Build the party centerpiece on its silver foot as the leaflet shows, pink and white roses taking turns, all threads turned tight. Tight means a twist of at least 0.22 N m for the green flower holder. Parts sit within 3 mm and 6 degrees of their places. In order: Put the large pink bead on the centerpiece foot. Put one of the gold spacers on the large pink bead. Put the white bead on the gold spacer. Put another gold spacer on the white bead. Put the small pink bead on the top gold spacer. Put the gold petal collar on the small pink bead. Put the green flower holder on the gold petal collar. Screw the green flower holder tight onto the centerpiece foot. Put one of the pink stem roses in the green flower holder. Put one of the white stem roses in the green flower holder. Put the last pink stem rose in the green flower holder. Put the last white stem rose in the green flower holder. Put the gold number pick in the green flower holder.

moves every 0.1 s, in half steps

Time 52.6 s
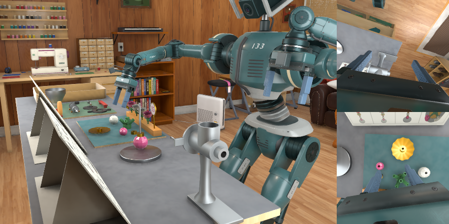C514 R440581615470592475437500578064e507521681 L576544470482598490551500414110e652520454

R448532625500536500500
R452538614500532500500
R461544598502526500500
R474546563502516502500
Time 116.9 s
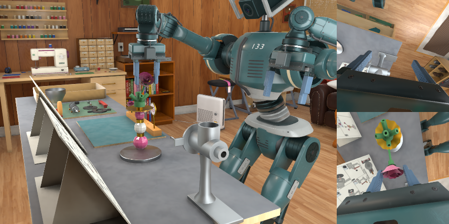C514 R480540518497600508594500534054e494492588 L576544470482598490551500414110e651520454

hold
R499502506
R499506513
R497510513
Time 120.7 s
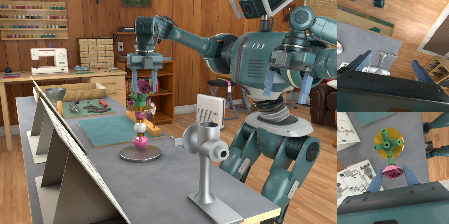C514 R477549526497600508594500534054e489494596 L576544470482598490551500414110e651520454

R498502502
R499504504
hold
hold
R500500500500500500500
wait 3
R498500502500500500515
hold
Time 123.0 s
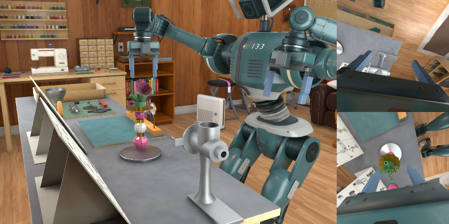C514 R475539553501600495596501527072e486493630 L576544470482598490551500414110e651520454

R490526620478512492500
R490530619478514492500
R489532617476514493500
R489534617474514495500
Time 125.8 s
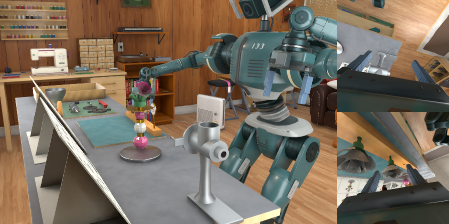C514 R465594634495577436600500493072e536536695 L576544470482598490551500414110e651520454

R500500500500500500460
R500500500500500500460
R500500500500500500460
R500500500500500500490
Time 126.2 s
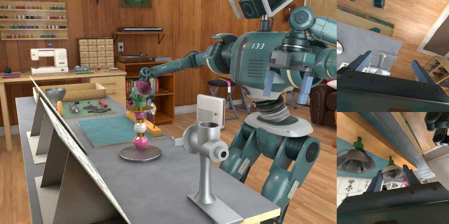C514 R465594634495577436600500493054e536536695 L576544470482598490551500414110e651520454

R500500500500500500490
R500500500500500500490
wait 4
R500464500
R501430496502496500500
R510410480508482498500e487490499
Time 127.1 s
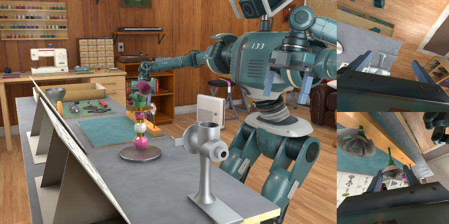C514 R465585633497577437600500495054e537536695 L576544470482598490551500414110e651520454

R521406461514466499500e462480492
R532408438519450502500e437468482
R542416418523438503500e419458472
R546426407526430509500
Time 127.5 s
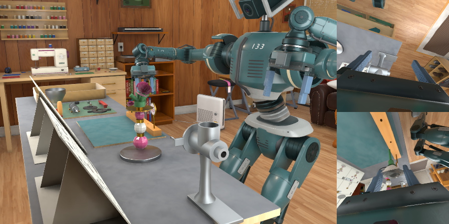C514 R473565619517587453594500534054e525530692 L576544470482598489551500414110e651520454

R545434403527424513500
R545440401526418517500
R544446397523416522500
R543450393520416527500e414418397
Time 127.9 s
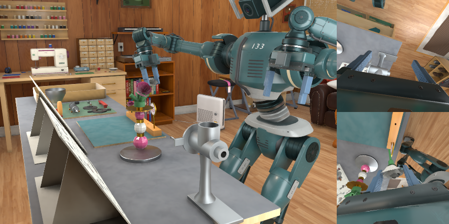C514 R482553597523596484556500583054e503514676 L576544470482598489551500414110e651520454

R541452392516416529500e428418388
R539454390510420529500e445422383
R537458384506424529500e459430380
R535462381500430529500e473438379
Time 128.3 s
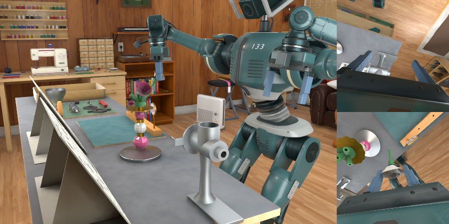C514 R491543573505600501500499600054e490497651 L576544470482598489551500414110e651520454

R535466381497436525500e484448385
R529474394495452517500
R519484414494468511500
R503498444495482507500
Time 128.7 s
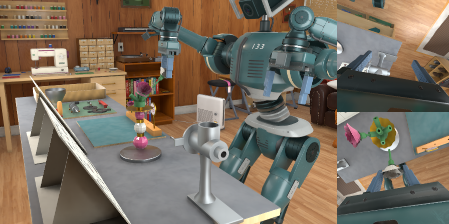C514 R496539552493600498468500595054e488489629 L576544470482598489551500414110e651520454

R492510471499492504500
R491510487
hold
R498500500498500500500
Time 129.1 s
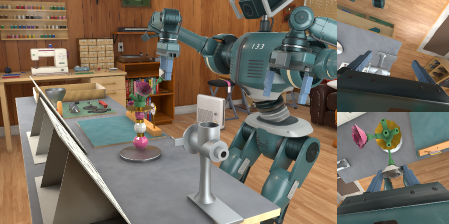C514 R495540549492600498466499594054e487489625 L576544470482598490551500414110e651520454

hold
hold
R494504499
R489508498
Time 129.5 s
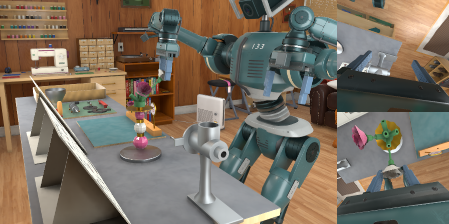C514 R494541549491600497466500594054e487489625 L576544470482598490551500414110e651520454

R487510497
R489510496
R493512497
R496514499
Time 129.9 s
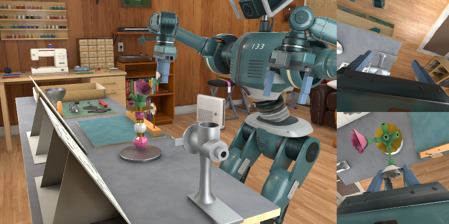C514 R492543549491600497466500594054e487491625 L576544470482598490551500414110e651520454

R494512499
R491510498
hold
hold
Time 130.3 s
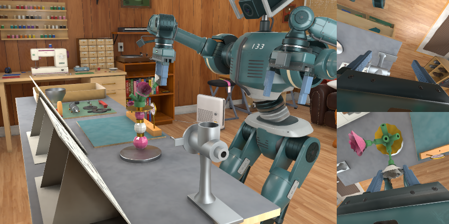C514 R491545548492600497466500594054e486492625 L576544470482598490551500414110e651520454

R500498500500500500500
hold
R498500500
R493508497
R485516495
R482520493
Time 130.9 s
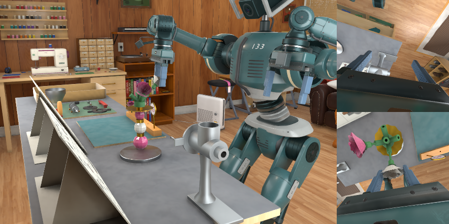C514 R489546548492600497466500594054e486493624 L576544470482598490551500414110e651520454

R485518495
R491512498
hold
hold
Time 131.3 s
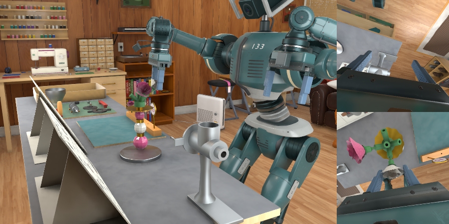C514 R487549547492600497466500594054e485494624 L576544470482598490551500414110e651520454

R498502500
R496504499
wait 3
R498500500
hold
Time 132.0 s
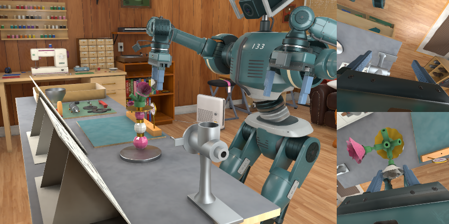C514 R487549547492600497466500594054e485494624 L576544470482598490551500414110e651520454

hold
hold
R500500500
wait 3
R500500500500500500515
hold
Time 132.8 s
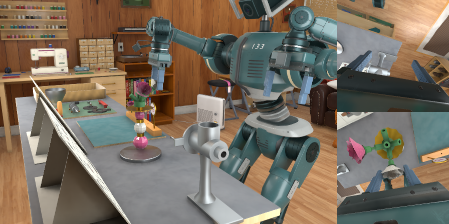C514 R487549547492600497466500594062e485494624 L576544470482598490551500414110e651520454

hold
hold
hold
hold
R498470500
